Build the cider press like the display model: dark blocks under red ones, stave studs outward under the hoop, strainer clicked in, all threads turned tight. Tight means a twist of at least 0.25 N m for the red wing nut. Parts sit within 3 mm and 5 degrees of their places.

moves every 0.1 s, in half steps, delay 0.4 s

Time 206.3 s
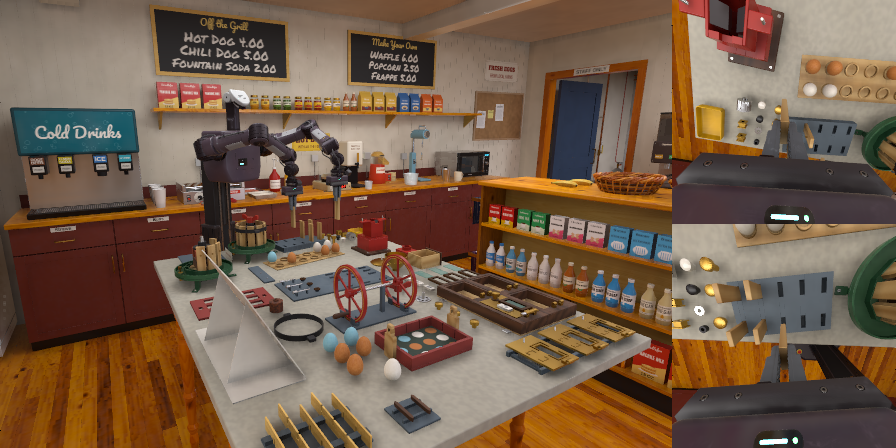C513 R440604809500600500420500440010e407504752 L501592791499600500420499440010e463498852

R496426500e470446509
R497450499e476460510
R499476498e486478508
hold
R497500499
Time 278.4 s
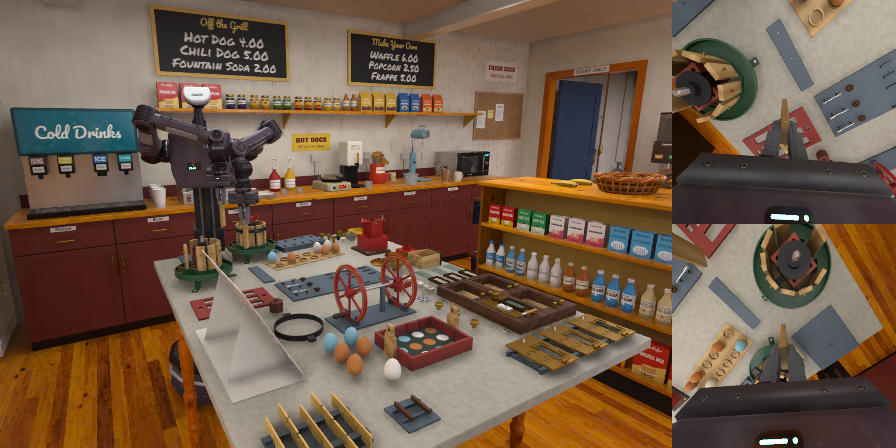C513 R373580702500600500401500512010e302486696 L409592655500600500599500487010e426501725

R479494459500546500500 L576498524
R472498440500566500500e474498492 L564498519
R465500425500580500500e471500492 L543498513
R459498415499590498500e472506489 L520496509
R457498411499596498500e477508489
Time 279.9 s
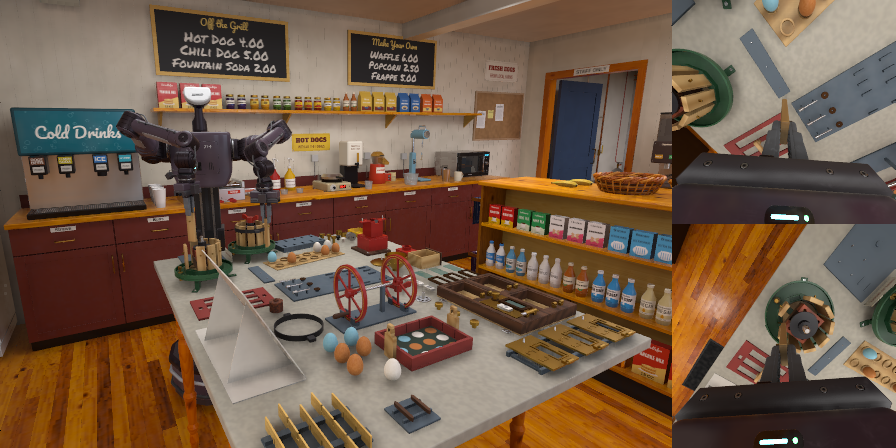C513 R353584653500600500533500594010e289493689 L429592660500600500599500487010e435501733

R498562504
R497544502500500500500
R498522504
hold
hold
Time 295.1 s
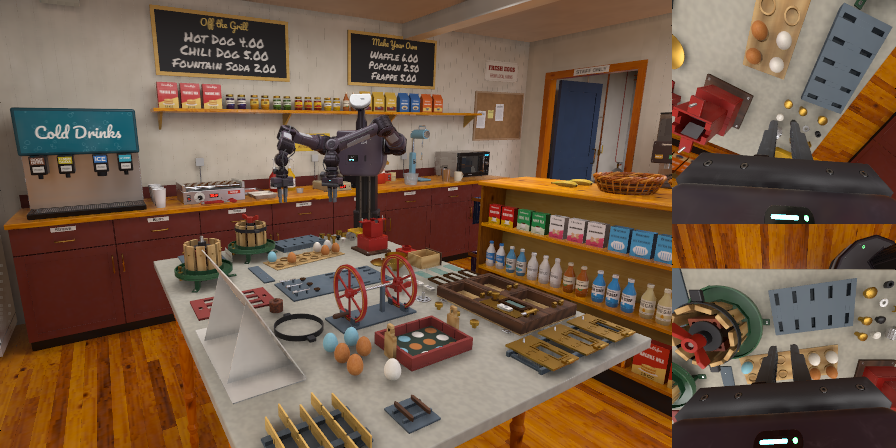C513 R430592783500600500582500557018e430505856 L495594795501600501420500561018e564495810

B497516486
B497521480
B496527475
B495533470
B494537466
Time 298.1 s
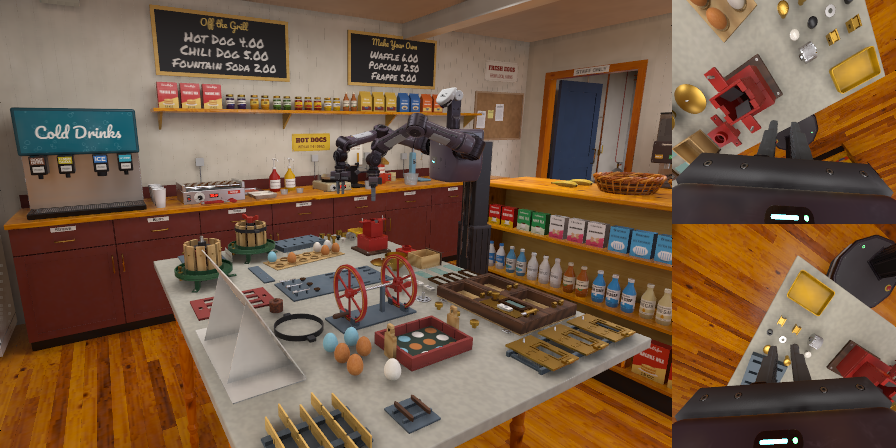C513 R508592852500600500590500457018e569505889 L551594802501600500513500599018e598495751

B495535468
B495530472
B496524478
B497518483
B498513488
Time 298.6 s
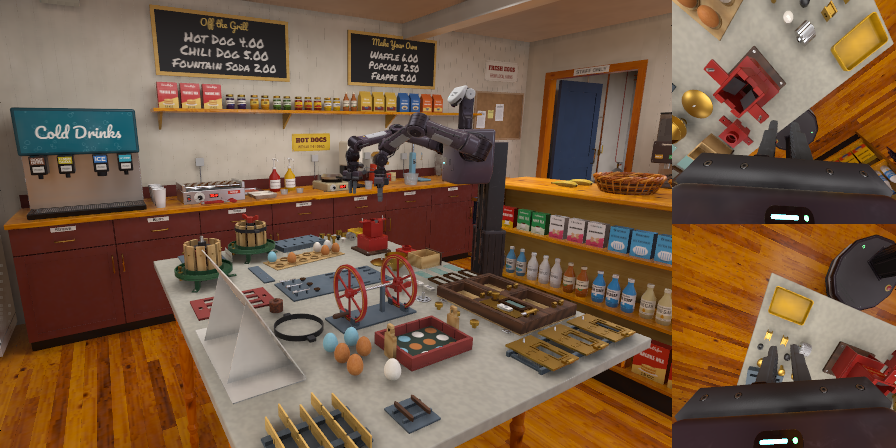C513 R525591854500600500582500443018e592505880 L559594797501600500529500596018e597495739

B498507493
hold
hold
hold
hold
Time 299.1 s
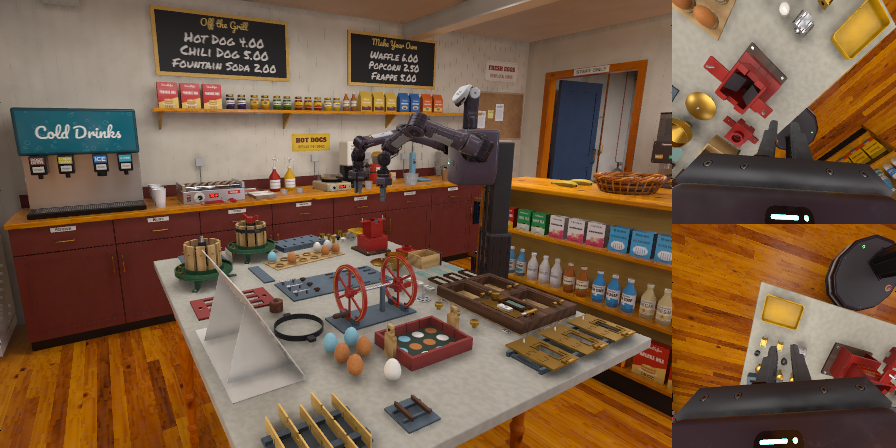C513 R532591854500600500578500437018e602505875 L562594795501600500536500593018e596495734

hold
L503502470500496500532
L503504444500492500500
R503498498 L501508415500488500500
L501512391500486500500
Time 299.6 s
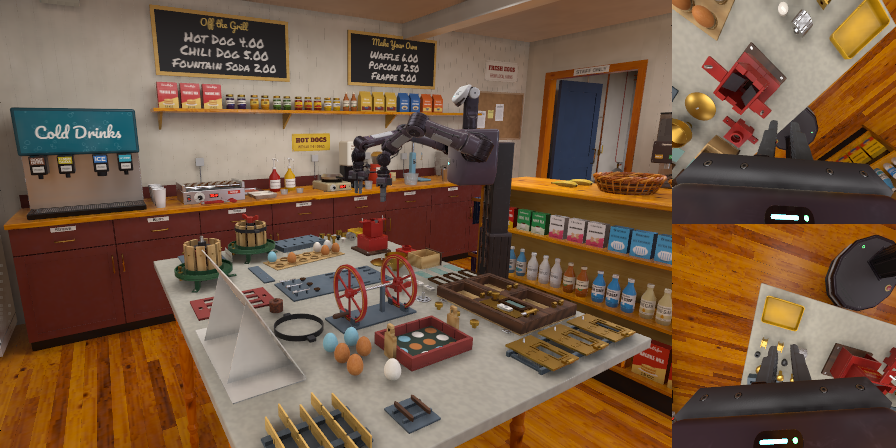C513 R532592855500600500578500437018e603505875 L563594796501600500536500593018e596495734

L503514379500484500500
L502512374500484500500e517498405
L502512374500482500500e523500408
L502512374500482500500e528504412
L502514374500484500500e532522407
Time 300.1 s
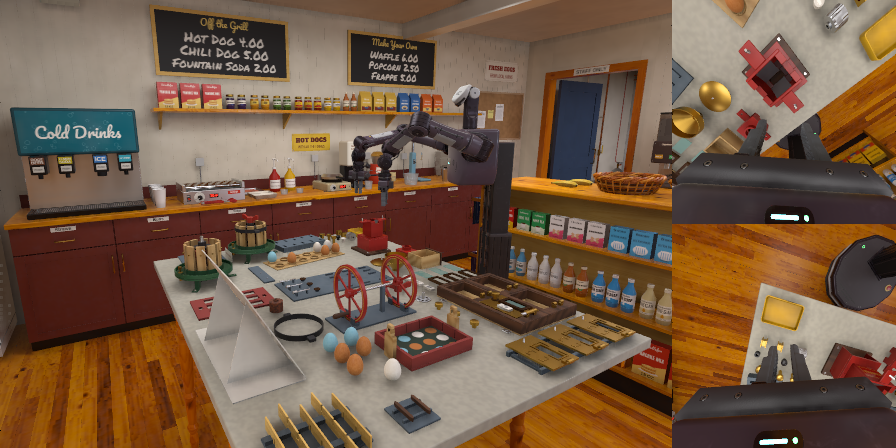C513 R532592854500600500578500437018e603505875 L562596775501600500527500596050e595495718

L500514375498482501500e535534408
L501516372498482501500e540542412
L501514372500482500500
L501514372500482500500
L500514375498484501500e547534443
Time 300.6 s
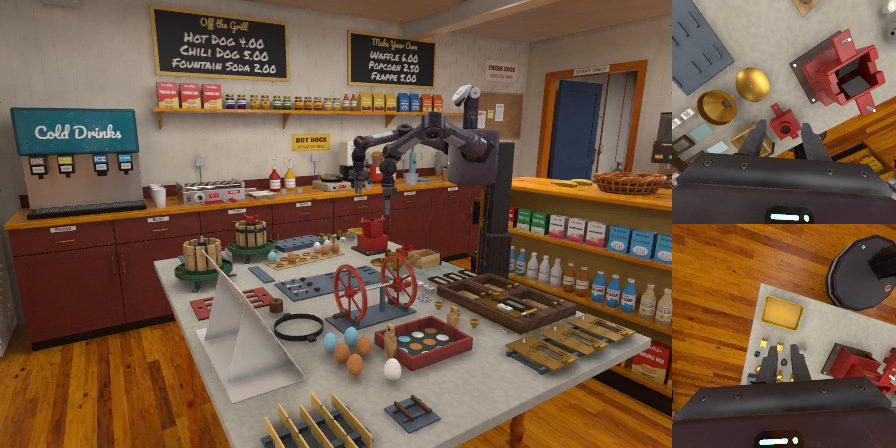C513 R533592854500600500578500437018e603505875 L562600740500600500510500599050e603496690

L502514377498484501500
L502514377500482500500
L500512375500482500500
L500512375498482501500
L502512377498482501500
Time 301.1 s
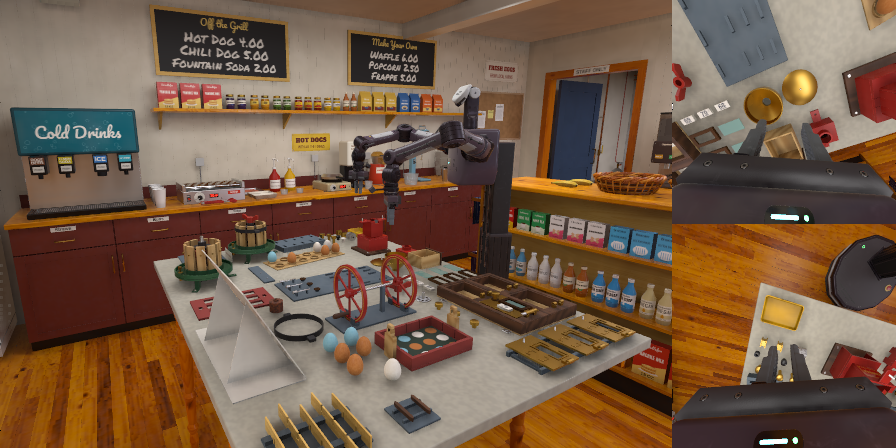C513 R533592854500600500578500437018e603505875 L561605705500600500494500600050e617505668

L502514377500482500500
L500514378500484500500e505530492
L500518378498484501500
L502532388498484501500
L501546403498486501500e471532513
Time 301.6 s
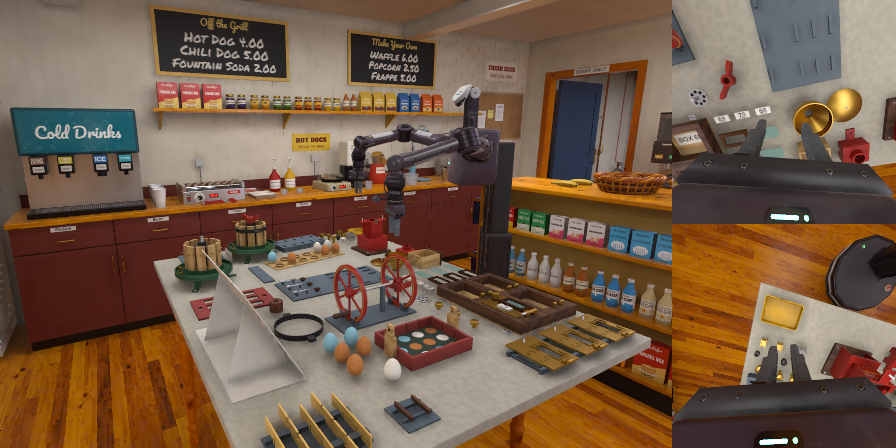C513 R533591854500600500578500437018e603505875 L561609670500600501476499597050e629511658

L500566425498488501500e462548519
L500580446498492501500e457554526
L501586471498496501500e459556528
L501584490
L502568499
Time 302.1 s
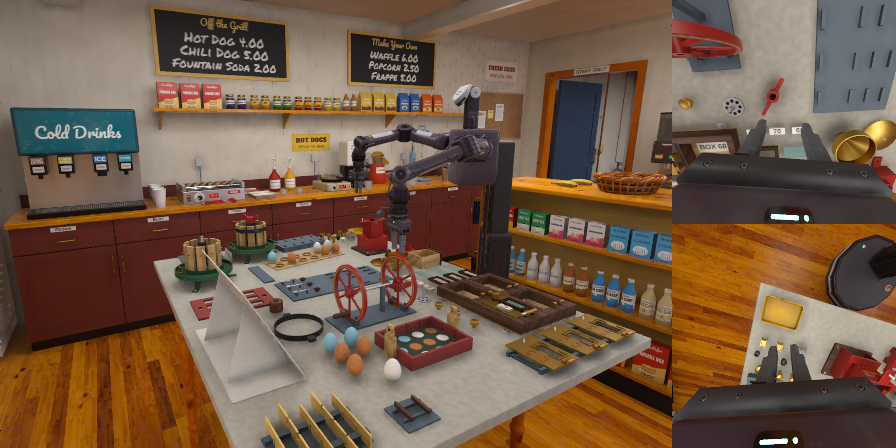C513 R533591854500600500578500437018e603505875 L561619639500600501463499593050e628519658

L502548503
L502524503
L504504502
hold
hold
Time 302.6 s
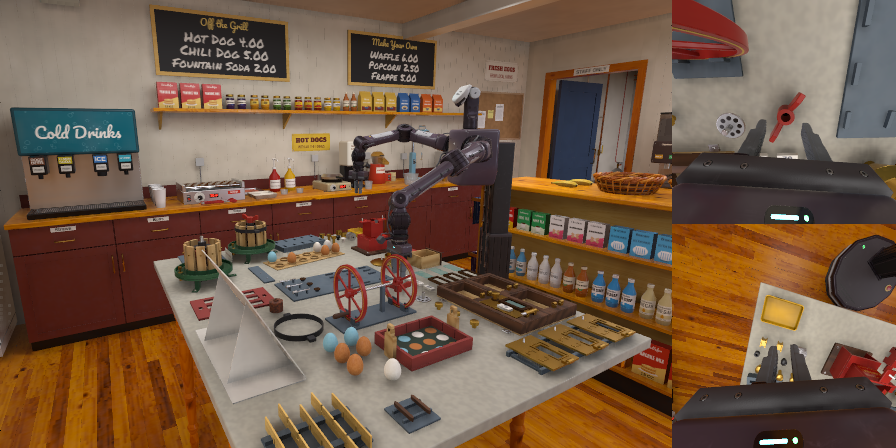C513 R532591854500600500578500437018e603505875 L561641633500600500460500592050e620533664

hold
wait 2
L502496508
hold
hold
L504498502
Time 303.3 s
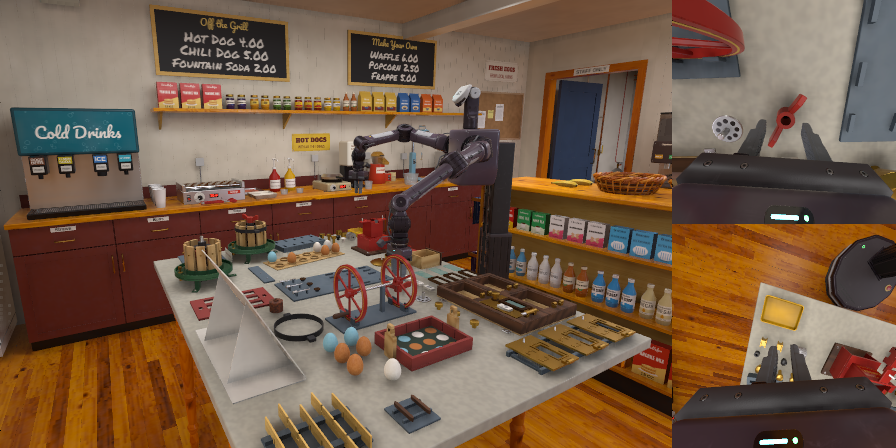C513 R532591854500600500578500437018e603505875 L561643633500600500460500592050e619535665

L504510507
L504524510
L504534507
L503538505
L505532504
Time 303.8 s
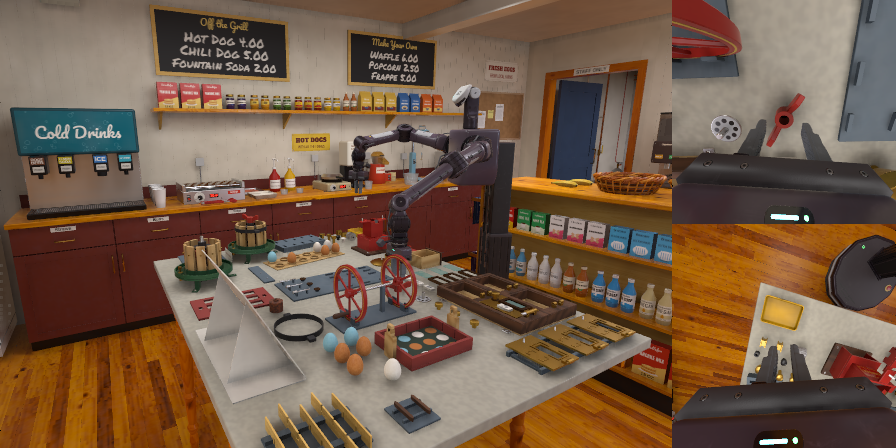C513 R533591854500600500578500437018e603505875 L560643633500600500460500592050e619535665

L504522502
L504510502
hold
hold
L504496502500500500460
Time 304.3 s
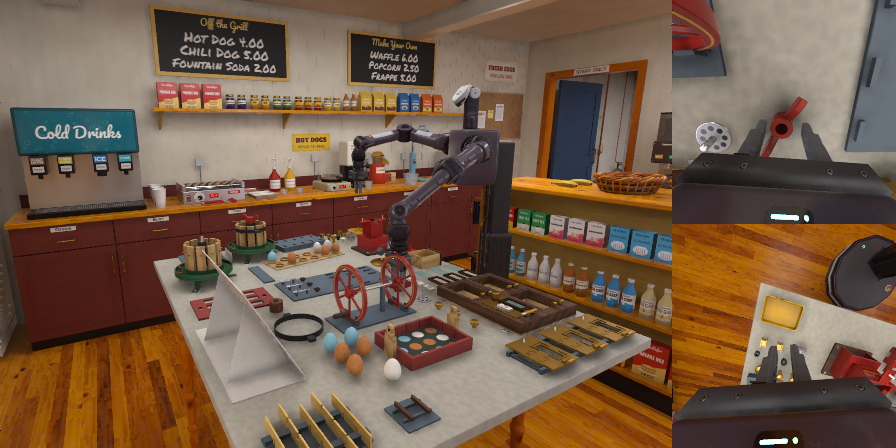C513 R532591854500600500578500437018e603505875 L561652634500600500460500592050e616541669

L504496502500500500460
L505498504500500500460
hold
hold
L504496502500500500460
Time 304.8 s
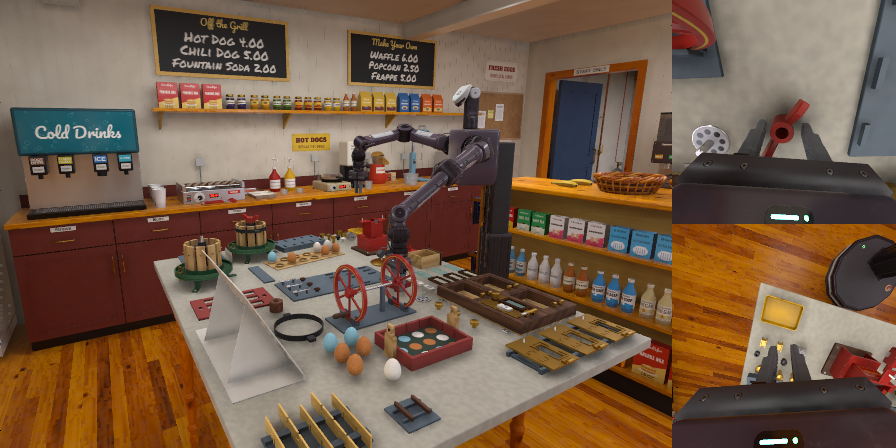C513 R533591854500600500578500437018e603505875 L560654634500600500460500592050e616543670

L503496505500500500490
L505496504498500501490
L504496502500500500490
L504496502
hold
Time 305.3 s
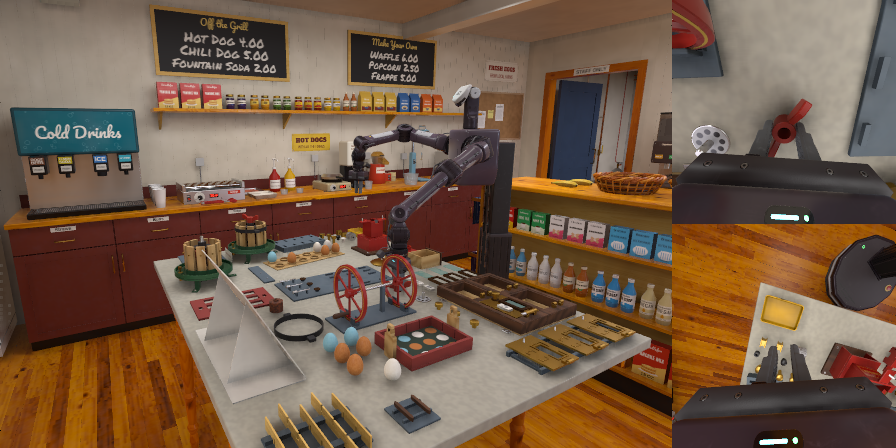C513 R533591854500600500578500437018e603505875 L561654634500600501460500592032e616543670

hold
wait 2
L504472502
L504442502
L504412502
L505392504
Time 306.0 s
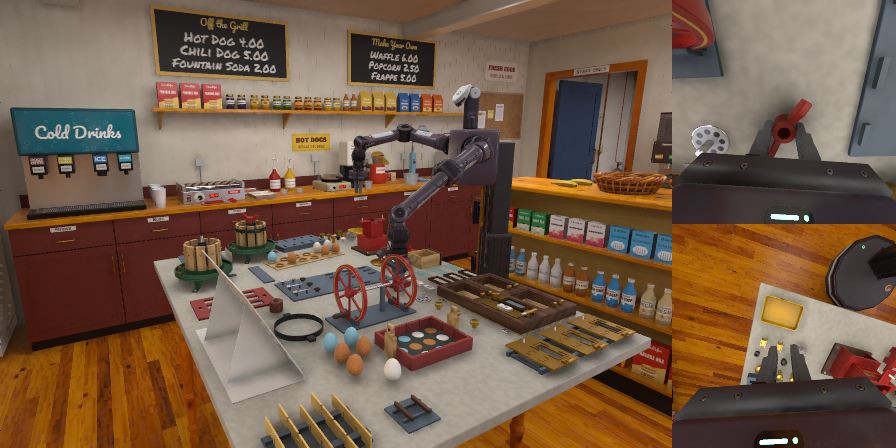C513 R533591854500600500578500437018e603505875 L561654634500600501460500592031e616543670

L505386504
L505394504
L504418502
L502444503
L501472502
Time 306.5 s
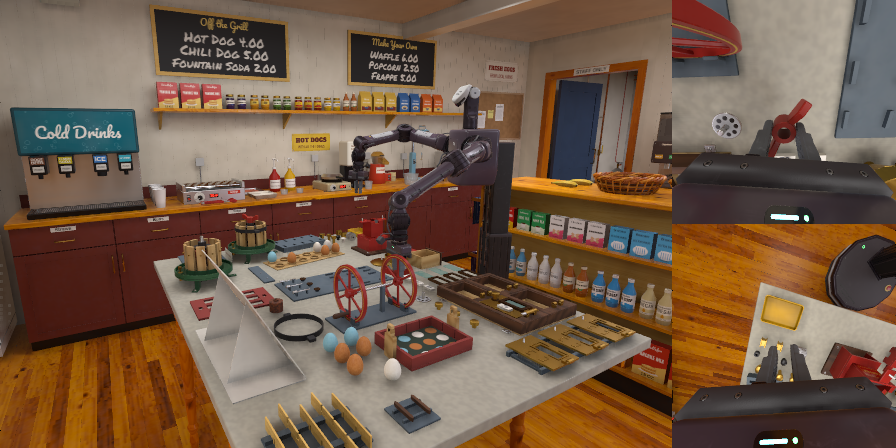C513 R532591854500600500578500437018e603505875 L560637634500600500460500592031e622531662

hold
hold
hold
hold
B501497503
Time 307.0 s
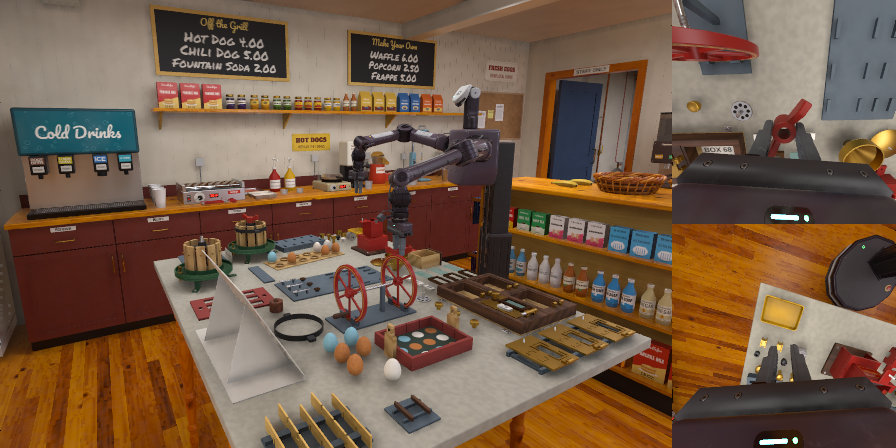C513 R532591854500600500578500437018e603505875 L561618634500600501460499592031e627523659

B501492507
L503494505 B502486513
B504480518
B505475523
B506470527
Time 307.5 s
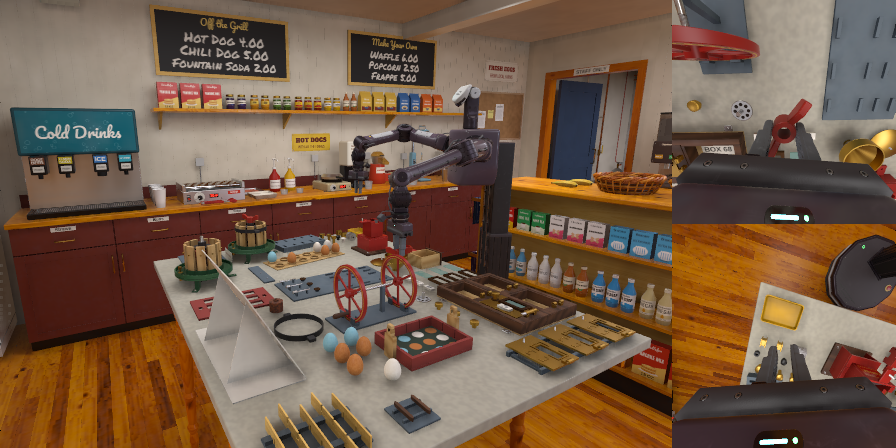C513 R532591853500600500578500438018e602505875 L561619634500600501459499591031e627523659

B507465532
B508461537
B509456541
B510452544
B511448548
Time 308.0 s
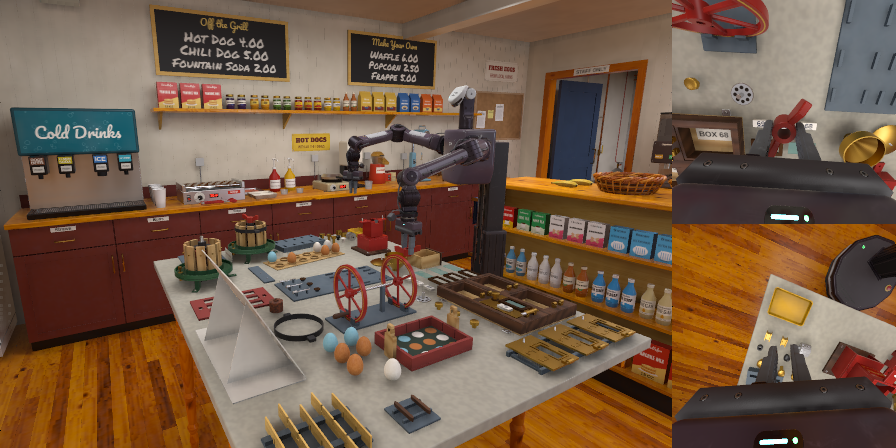C513 R523591854500600500583500444018e593505880 L571618638500600501452499588031e634522667

B512445552
B513441555
B514438558
B515436560
B515434562
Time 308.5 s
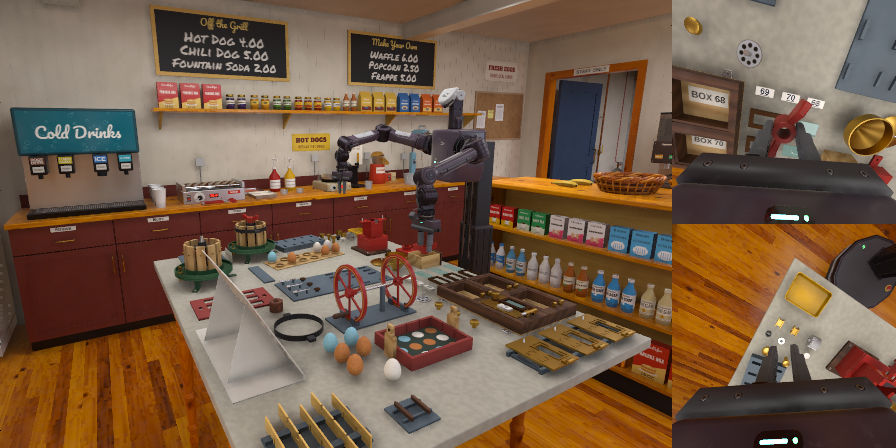C513 R506591852500600500591500459018e571505889 L590618647500600501438499578031e646522685

B515432564
B516430565
L502496503 B516430565
B516430566
B516430566
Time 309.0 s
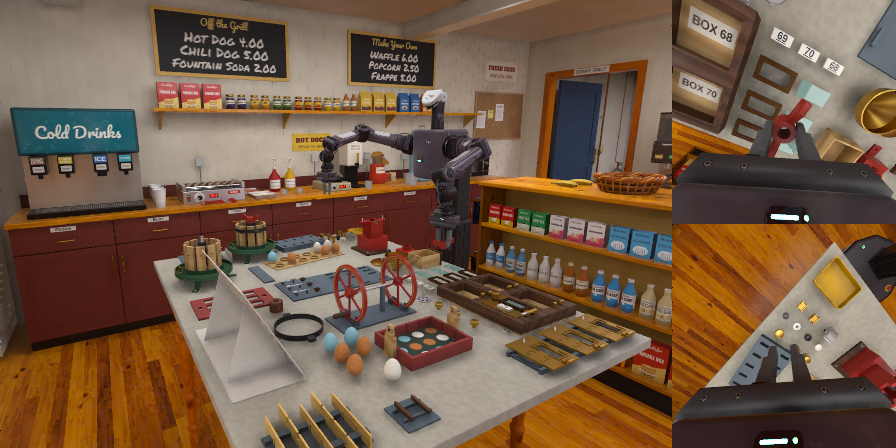C513 R484591844500600500598500481018e540505896 L613618664500600501421499562031e659523714

B516430565
B516431564
B516433563
B515434562
B514437559
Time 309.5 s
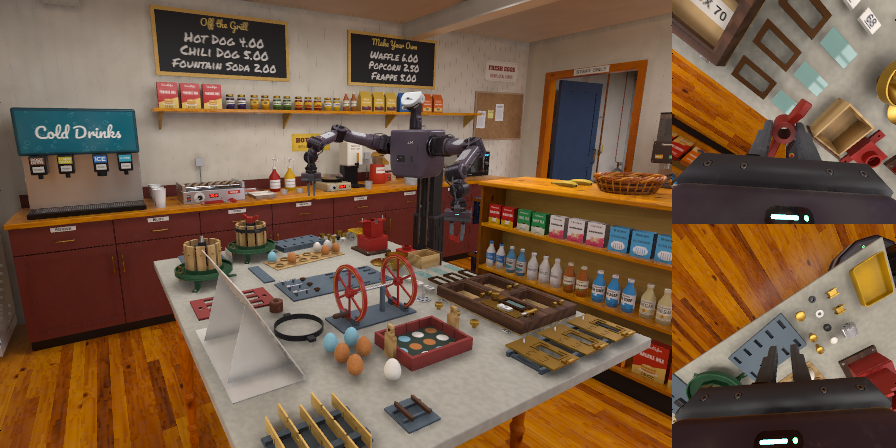C513 R463591831500600500600500507018e504505894 L633618689500600500408499540031e664523748

B514439557
B513442554
B512445551
B511450547
B510454544
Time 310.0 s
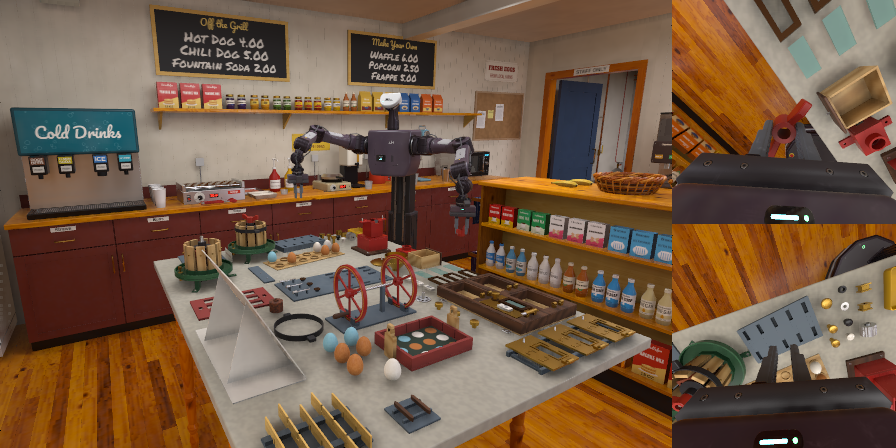C513 R446591813500600500595500530018e470505884 L645618716500600500401500517031e662523781

B508458540
B507462535
B506467530
B505472526
B504478521
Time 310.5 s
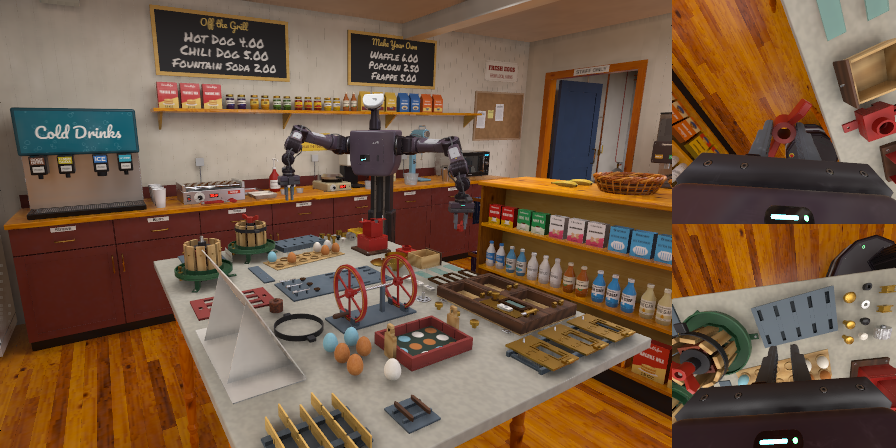C513 R436592797500600500588500547018e446505871 L650618738500600500400500498031e654523806

B504483516
B503488511
B501494506
B500498502
B500497501
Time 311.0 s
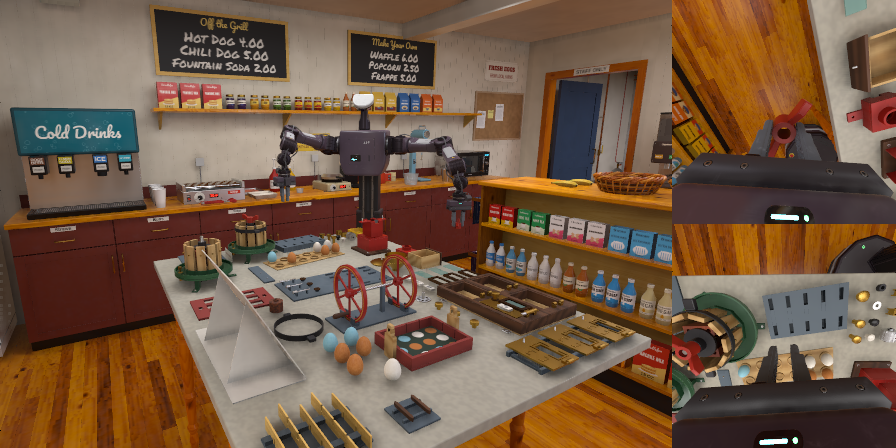C513 R432591788500600500583500556018e434505861 L651618751500600500401500488031e647523821

B500494503
B500490506
L493494504499500498500 B500487508
B500484510
B500481511
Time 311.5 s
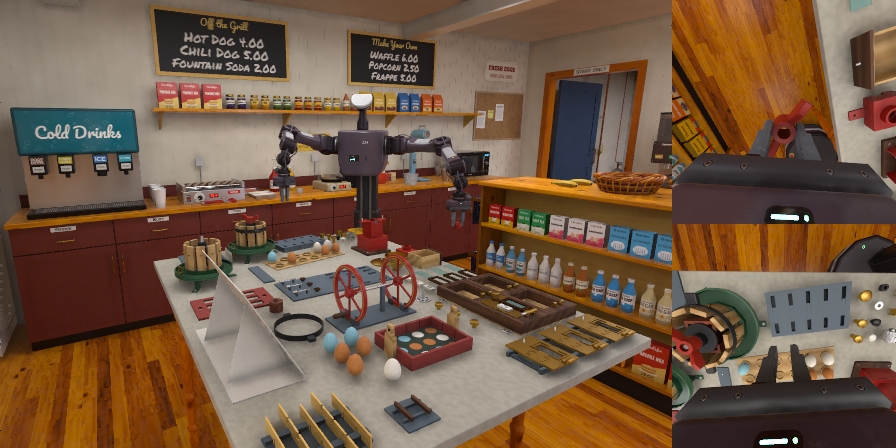C513 R432591786500600500582500558018e431505859 L651619753499600500401499486031e645523823

B500477513
B500475515
B500472517
B501469519
B501466521
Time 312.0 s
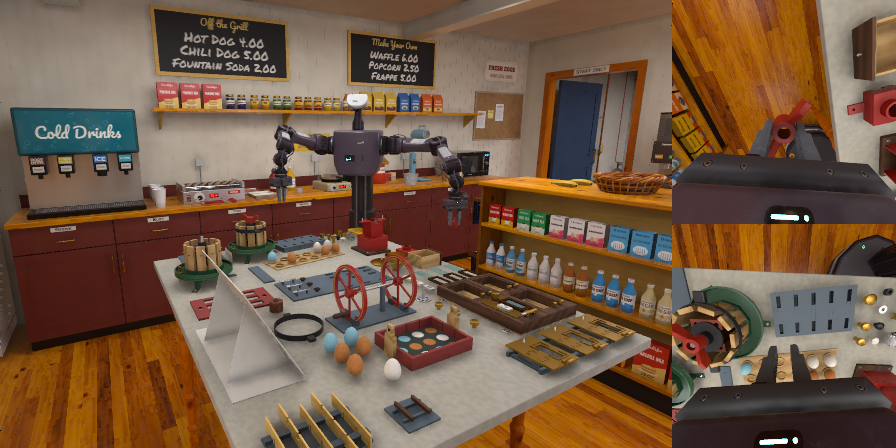C513 R428591784500600500580500561018e425505858 L648619759500600500402500483031e641522829

B501463522
B501460524
B501458526
B501455527
B501453528
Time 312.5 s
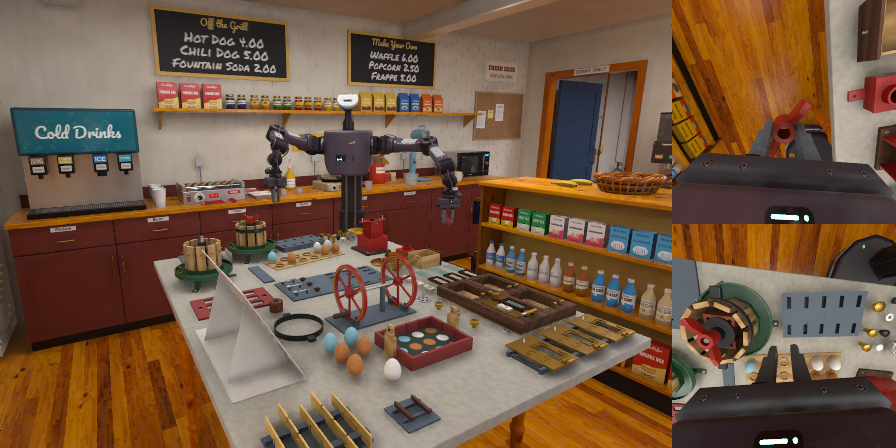C513 R421591780500600500575500566018e413505853 L642619771500600500403500476031e631522840

B501450530
B502448532
B502445533
B502443534
B502441535
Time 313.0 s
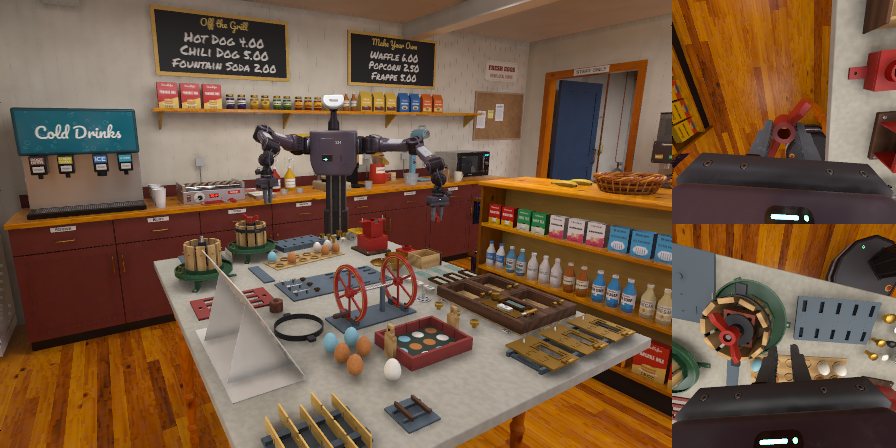C513 R411591774500600500568500574018e396505846 L632619788500600500406500466031e614523854

B502440537
B502438538
B502436539
B502435539
B502433540
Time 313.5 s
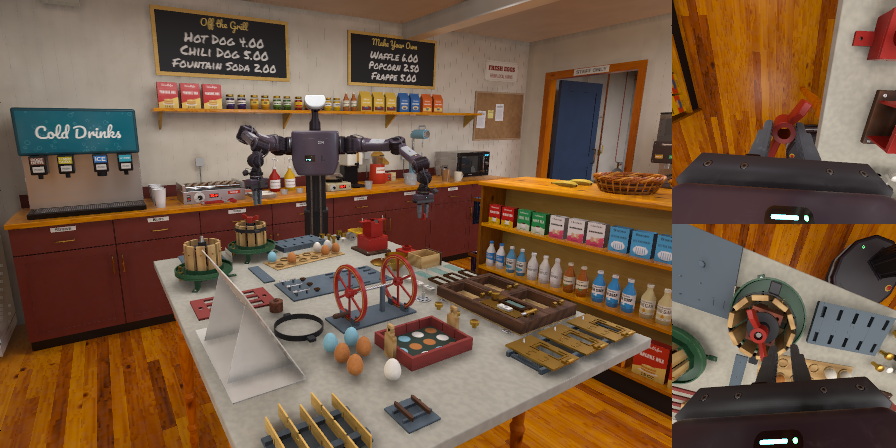C513 R399591764500600500557500582018e376505834 L616619807500600500411500454031e590523870

B503432541
B503431542
B503430542
B503428543
B503428544
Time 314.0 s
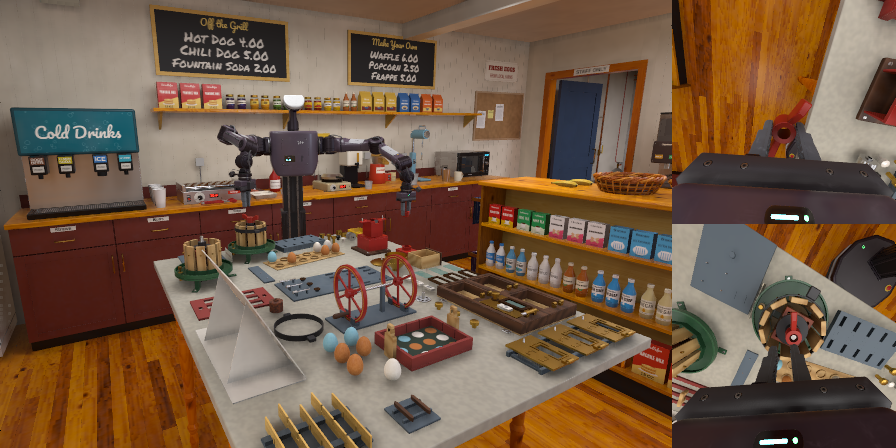C513 R388591751500600500544500590018e354505816 L596619827500600500420500441031e561523884

B503428544
B503427544
B503427544
L496496500 B503427544
B503427545
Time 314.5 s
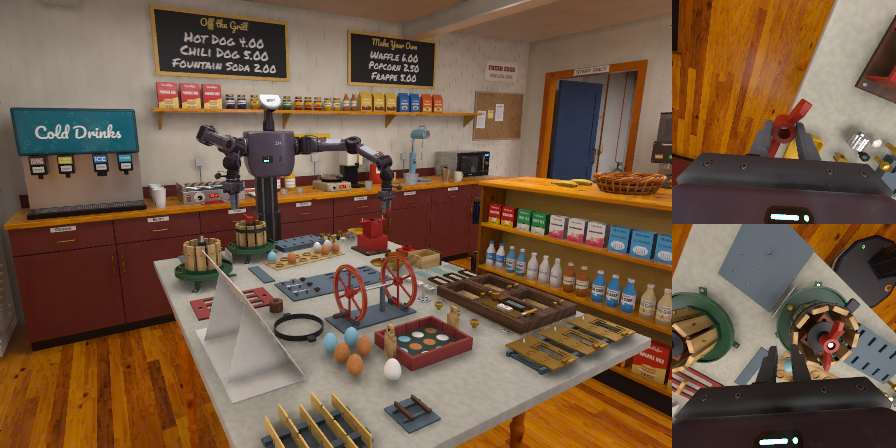C513 R378591734500600500529500596018e334505793 L570619844500600500431500428031e526523895

B503427545
B503427544
B503427543
B503428543
B503429543
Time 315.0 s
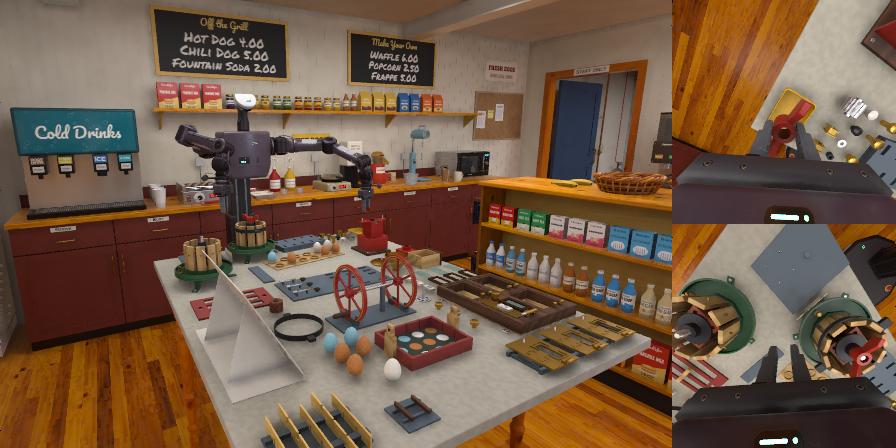C513 R370591716500600500512500599018e317505767 L541619857500600500444500417031e489523900

B502429543
B502430542
B503431542
B503433541
B502434540
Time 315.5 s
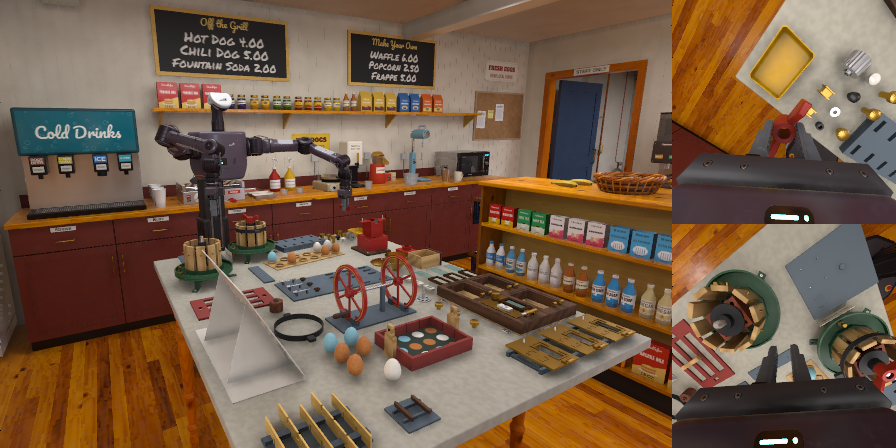C513 R366591697500600500495500600018e304505738 L510618864500600500459500409031e451523898

B502435539
B503437538
B503439538
B502441536
B501442535
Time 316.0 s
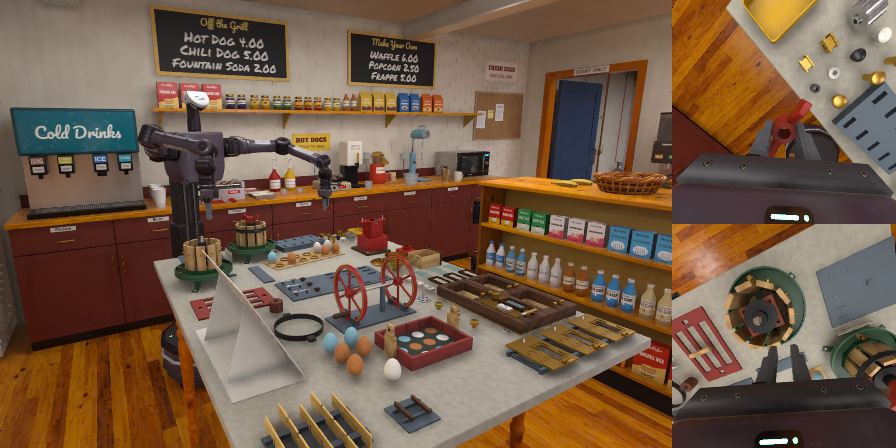C513 R365591678500600500479500598018e298505709 L481619867500600500474500403031e417523891

B501444534
B502446532
B502449530
B501452529
B501454528
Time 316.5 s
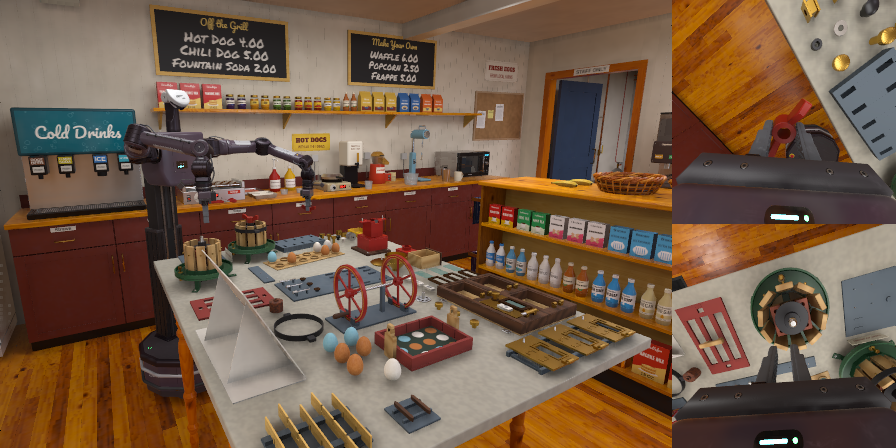C513 R367591662500600500465500594018e296505683 L455619865500600500488500401031e388523880

B501456527
B501459525
B501462523
B501464522
B500467520
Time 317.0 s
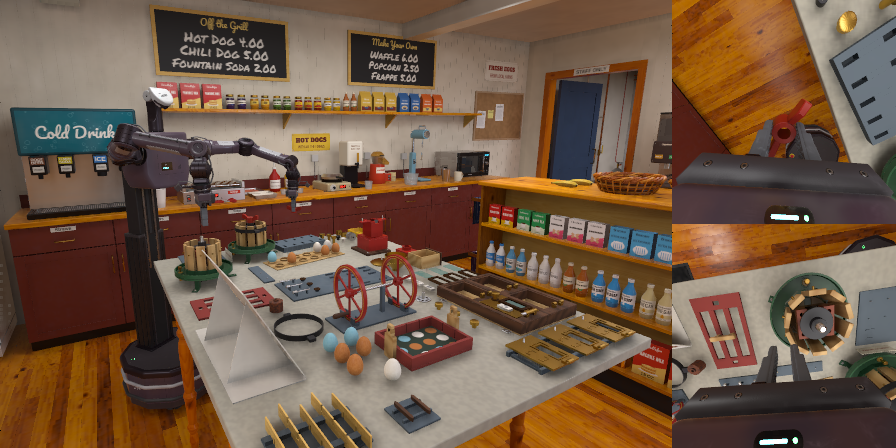C513 R369591649500600500455500589018e297505661 L434619861500600500499500400031e365523867

B500470518
B501474516
B501477514
B500479512
B500482511
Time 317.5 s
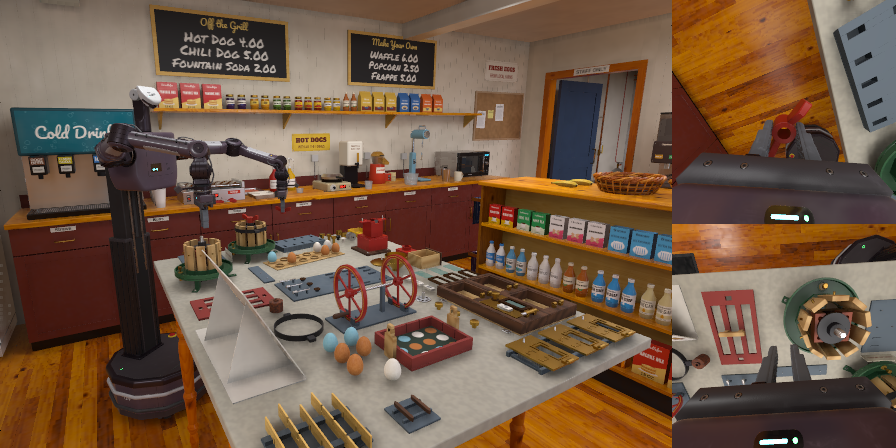C513 R373592640500600500447500585018e299505645 L418619856500600500508500400031e349523857

B500486509
B500489507
B500492505
B500495503
hold
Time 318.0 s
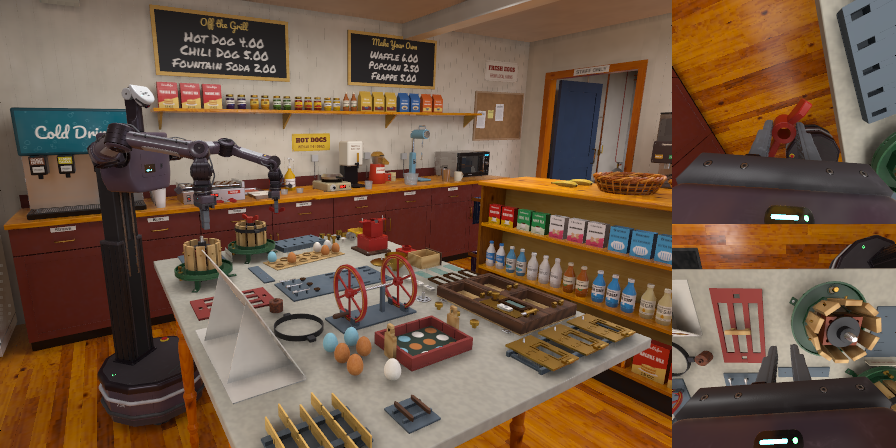C513 R375591635500600500443500582018e301505635 L410619853500600500513500401031e340523849

hold
hold
hold
hold
hold
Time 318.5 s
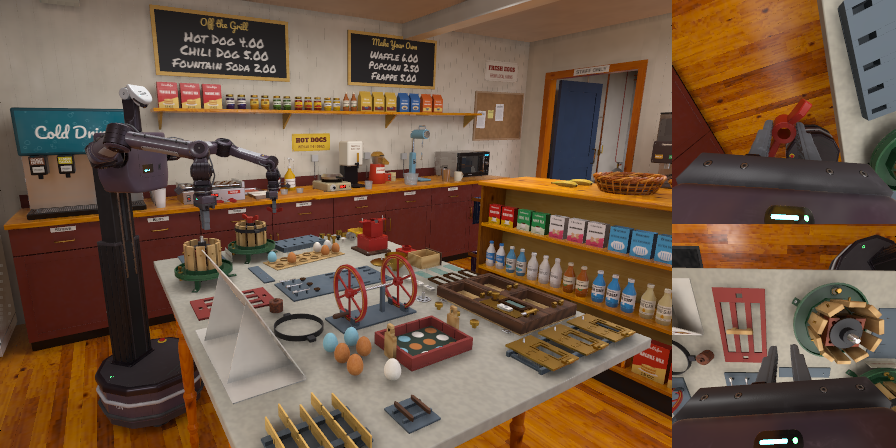C513 R375591633500600500442500582018e302505632 L408619852500600500514500401031e337523847

hold
B500496503
B499491508
B498485513
B498478517
B498472522
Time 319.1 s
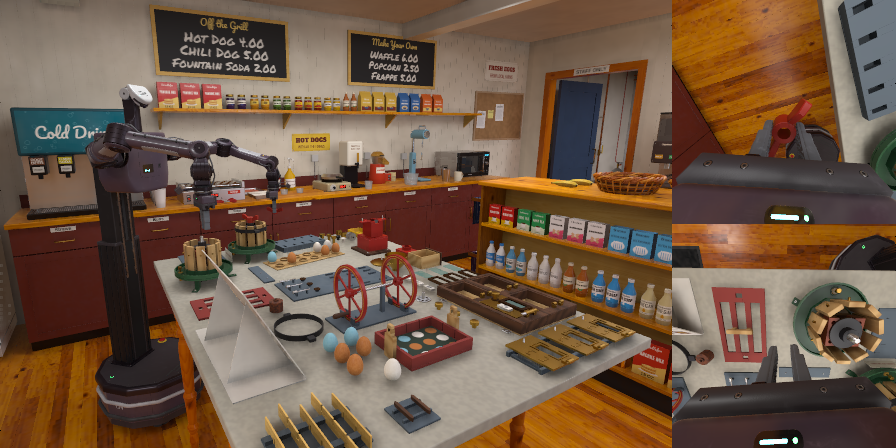C513 R375591634500600500442500582018e302505632 L408619852500600500514500401031e337523847

B498467527
B497462531
B497457535
B497452540
B497448543
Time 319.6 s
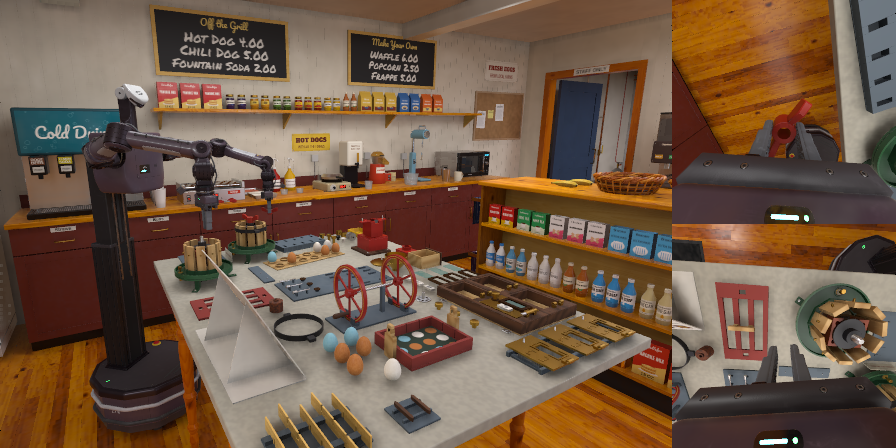C513 R378591632500600500438500578018e305505626 L398619852500600500519500402031e328522843

B496444546
B496441549
B497438552
B497435554
B497432555
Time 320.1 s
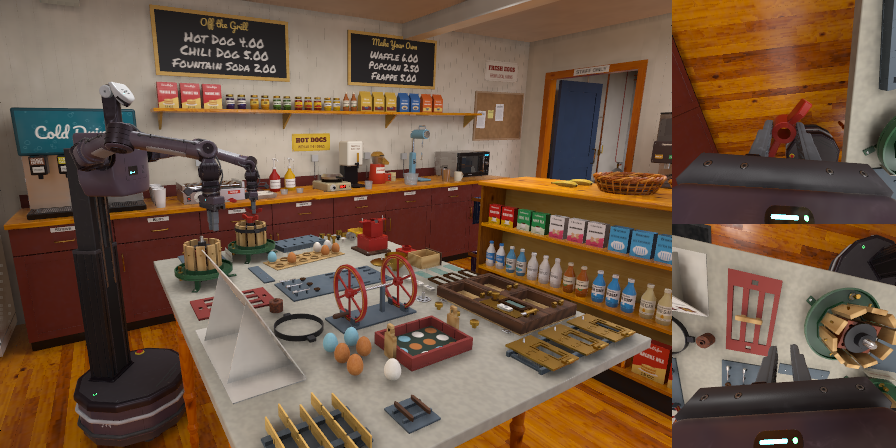C513 R386591627500600500427500569018e314505611 L374619848500600500533500406031e306522829

B497431557
B497430558
B496429558
B496429558
B496430558
